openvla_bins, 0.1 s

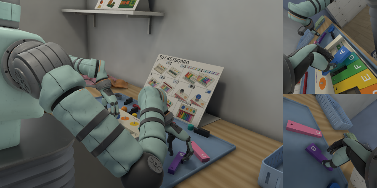R 120 197 775, -4 95 32, 90 17 -39, 32, tips 12 18 105, 18 62 106, 3 62 105. L -126 92 951, -5 95 32, -75 -25 62, 9, tips 13 -27 104, 18 -49 105, 4 -49 106. Base. Camera 474, 4 -95 -32

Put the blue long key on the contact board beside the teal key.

128 128 128 128 128 128 102 128 128 128 128 128 128 128 128 128 130 135 126 129 133 130 0 128 128 128 128 128 128 128 128 127 128 128 128
